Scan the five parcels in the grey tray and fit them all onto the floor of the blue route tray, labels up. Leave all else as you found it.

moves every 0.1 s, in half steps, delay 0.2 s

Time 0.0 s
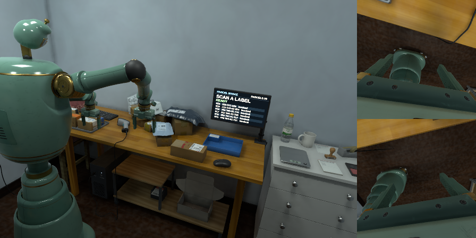C521 R458635553500600499594499467110e455539494 L361658608501600500594499467110e288607607

hold
E510503
E534512
E567523
E599534
E621542
E629545
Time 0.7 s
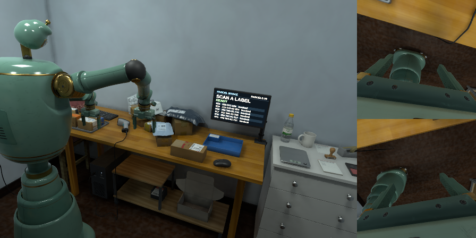C521 R458635553500600499594499467110e455539494 L361658608501600500594499467110e288607607

E619541
E594532
E558520
hold
hold
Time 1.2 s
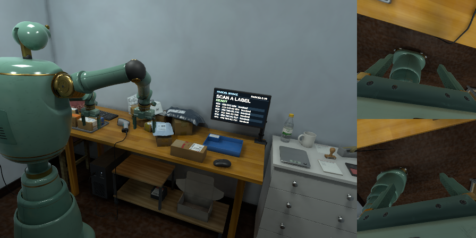C521 R458635553500600499594499467110e455539494 L361658608501600500594499467110e288607607

hold
hold
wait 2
R495494509507500506500 L489492514505494502495
R491490522516502510500 L475484532513486505484
R481484540529504519500 L457472558523474507500
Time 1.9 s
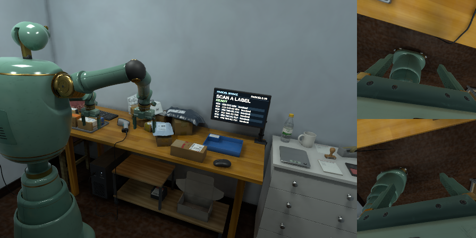C521 R458635553500600499594499467110e455539494 L361658608501600500594499467110e288607607

R469480552541504527500 L442464578531466510488
R461476558547504529500 L434458591536460512500
R455478559548504531500 L431456592538458511489
R449484555548504532500 L430454591538460511500
R443488549542504529500 L434456584536462512495e479464521
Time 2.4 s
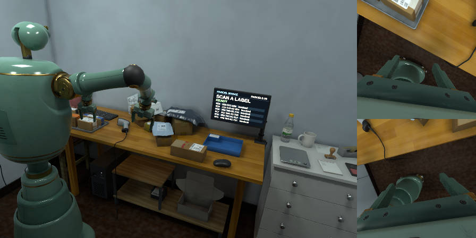C521 R452631564482594528591526469110e455543486 L349651625491597521599511492082e281600613

R439498535513500509500 L449468562527470510500
R435508526479494488500 L466480540517480508500
R442514518466494480500 L482488524511490504500
R460512510470500479500
R467512505475502481500
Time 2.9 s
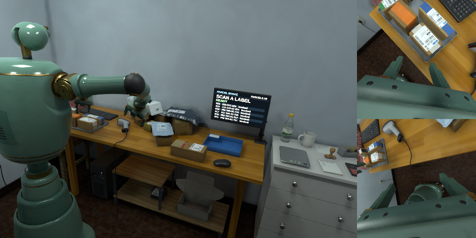C521 R434630576471587541587541474110e458560487 L334641644473587542595516527066e276591619

R463512506475500481500
R441518510466496479500
R424524512459496473500
R434518509464496475500 L498500501
R455512504476496482500
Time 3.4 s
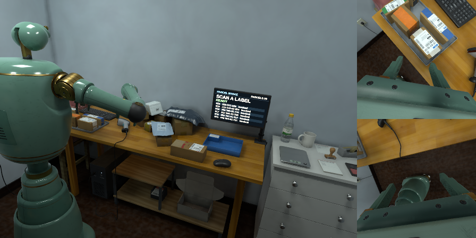C521 R425634578486597519592520467110e456588499 L334641644473586543595516528066e276591619

R477506498487498491500
R491502495
hold
hold
hold
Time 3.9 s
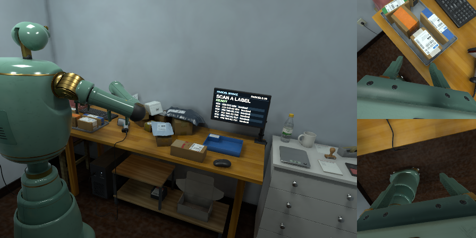C521 R414637579500600500594500467110e452594519 L334641645473586543595516527066e276591619

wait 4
R499498498
L500498500
R499498498e508498503 Le499504507
Re510502506 L499496498e499506512
R500498500e511508508 Le499508516
R502496499e511512510 Le500506518
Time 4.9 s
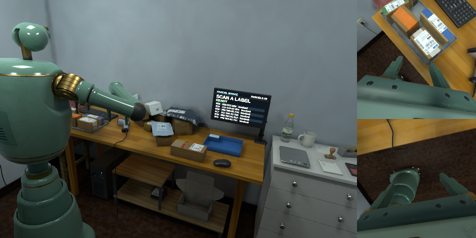C521 R414637579500600500594500467110e453594519 L334641644473586542595516527066e276591619

Re512514512 L500498500e501506522
Re513514514 Le503504521
Re511514515 Le503502521
Re511514515 Le503500521
R499500498e511512515 Le502500519
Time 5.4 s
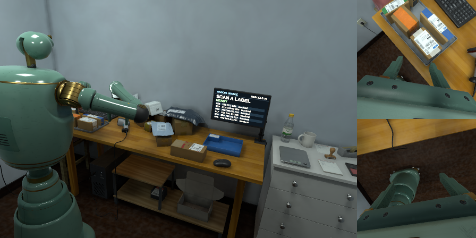C521 R414637579500600500594500467110e456597522 L334641645473586543595516527066e276593624

Re510512513 L500500500e502500519
Re508512512 Le502500514
Re507510510 Le503500512
R499500498 L499500498
R499502498e503506505 L499502498e503502505
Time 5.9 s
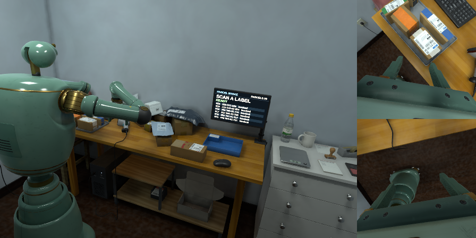C521 R414637579500600501594500467110e459601525 L334641645473586543595516527066e276594629

Le502500504
hold
hold
hold
hold
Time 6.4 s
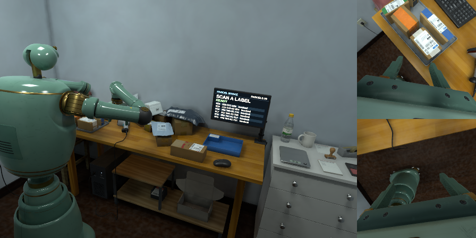C521 R414637579500600500594500467110e460602526 L334641645473586543595517527066e276593630

B502497500
B506491499
B510484498
L504500500 B513477497
B516472497
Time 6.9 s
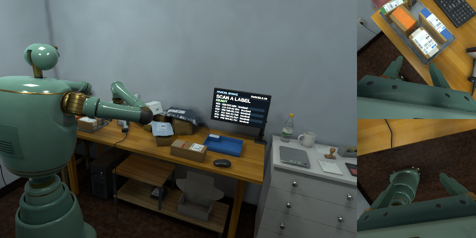C521 R418637580500600500594500467110e464602527 L338641645473586543595516527066e281594631

B520468497
B522464496
B523460496
B525458495
B525459495
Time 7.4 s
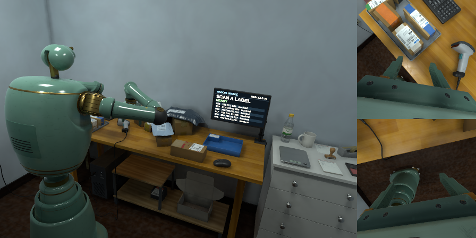C521 R439637583500600500594500466110e484602529 L360641649473586543595516526066e303594636

B524460496
B523461496
B522464496
B519468496
B516473497
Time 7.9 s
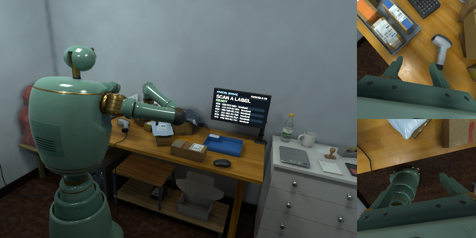C521 R465637585500600500593500464110e509602531 L387641654474586544596517524066e329593641

B512479498
B509486498
B505493499
hold
hold
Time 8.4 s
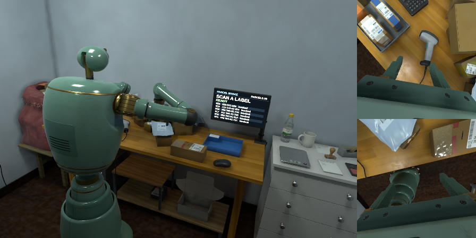C521 R476637587500600500593500463110e519602532 L399641655474586544596517524066e340593643

hold
hold
hold
hold
hold
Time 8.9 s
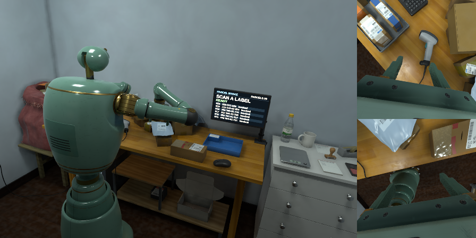C521 R476637587500600500593500463110e520602532 L399641656474586544596517523066e341594643

hold
L502510508e502504499
L506524520e504510498
L512546536e510520497
L519564549e514538493
L520578555497500499500e516560487
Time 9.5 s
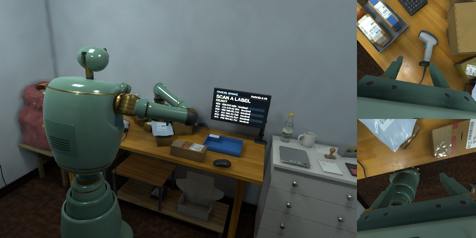C521 R476637587500600500593500463110e520602532 L400645658474586543596517524066e342596643

L519584553
L515586546
L516582539
L511564526
L506542515
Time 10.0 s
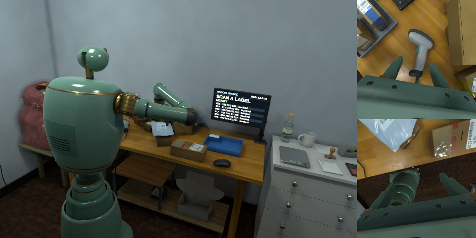C521 R476637587500600500593500463110e520602532 L405666672474587541595517524066e348611638

L501518506
L499504503502502499500
hold
hold
L498510505500502500500
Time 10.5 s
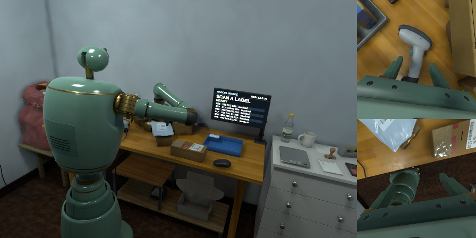C521 R476637587500600500593500463110e520602532 L406674675474587542596517524066e350614637

L495520512
L493530517497504499500
L491538521497504499496
L489538522
L490536519
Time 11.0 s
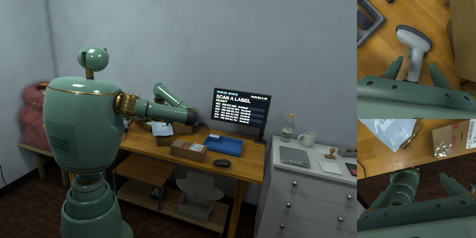C521 R476637587500600500593500463110e520602532 L405678677475587542596517522066e350616636

L491530514502500499500
L492522511
L496512505
L498504501500500500497
L500500500500500500497
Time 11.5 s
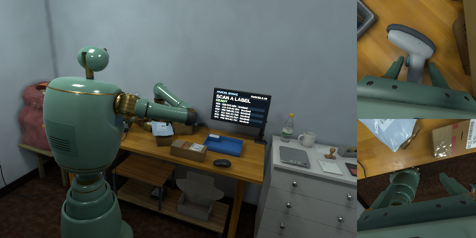C521 R476637587500600500593500463110e520602532 L403687682476587542596517521062e350619634

L500500500500500500460
L500500500500500500460
L499500498500500500490
L499500498500500500490
L499500498500500500490
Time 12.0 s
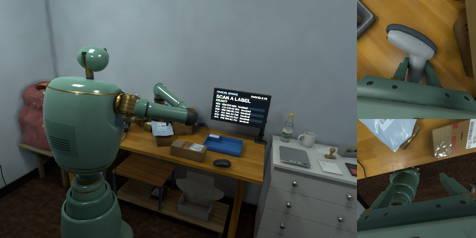C521 R476637587500600500593500463110e520602532 L403687683476587542596517521039e351620634

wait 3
L499486498
L497466495
L496434493
L492412489e472460524
L480402483e462450527
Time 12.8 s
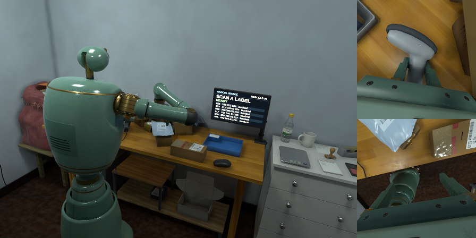C521 R476637587500600500593500463110e520602532 L402685682476587542596517521039e349619635

L467404479498500501500
L450414474496510497500
L436426468497520495500
L422442464497524495500
L415454463495524494500
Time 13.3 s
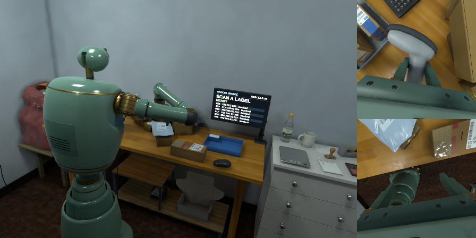C521 R476637587500600500593500463110e520602532 L396662677479588543597515517039e336608641

L413462462495524494500
L410464461495524496500
L409464460497522495500
L411462459496522493500
L412462460495524494500
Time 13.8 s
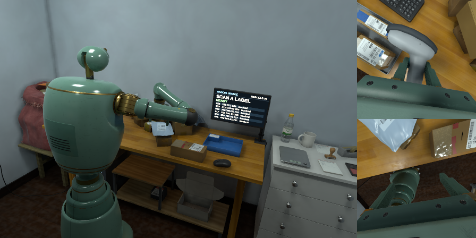C521 R476637587500600500593500463110e520602532 L374649667495589544599509494039e304602638

L412464460495524496500
L413464462497524495500
L418466464497522495500
L438474472497516495500
L460482480498510496500
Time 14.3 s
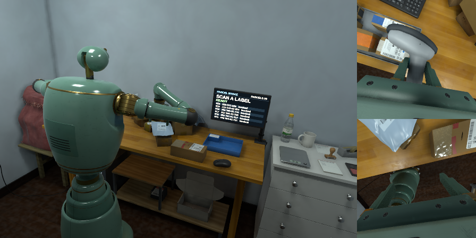C521 R476637587500600500593500463110e520602532 L350640656509590542596503472039e274594619

L480490492
hold
hold
L499498498
hold
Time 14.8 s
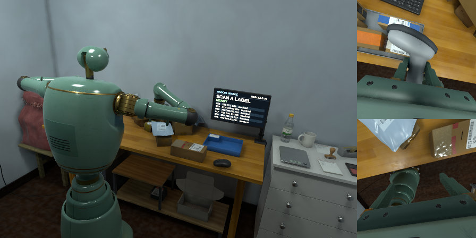C521 R476637587500600500593500463110e520602532 L341636652516590540593500464039e264589606

hold
hold
B501500506
B502499517
B504499528
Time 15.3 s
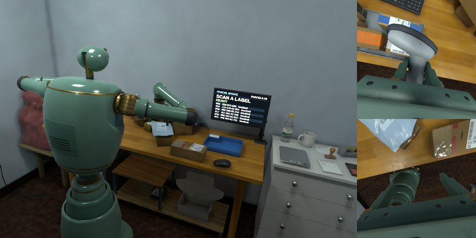C521 R476637587500600500593500463110e520602532 L341636652515590540593500464039e264589606

B505499539
B506499550
B507499560
B508499567
B509499573
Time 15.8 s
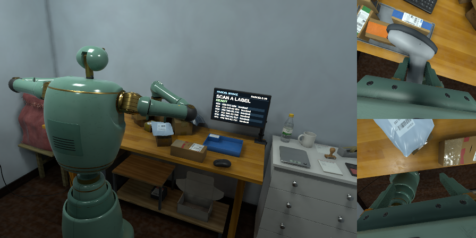C521 R470637599500600500597500474110e519602550 L328636648511590541597500475039e256589594

B510499577
B510498579
B510498579
B510499577
B510499574
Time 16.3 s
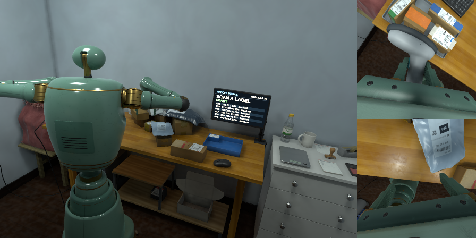C521 R448637625500600500600500501110e510602591 L298637634499590543600500502039e245589562

B509499569
B507499561
B506499552
B505499542
B504499531
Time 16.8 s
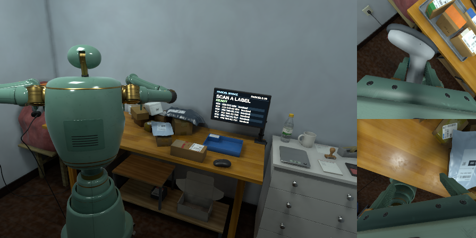C521 R422637644500600500596500527110e490602627 L275637613488590541596500528039e242589530

B503499519
B501500508
hold
hold
hold
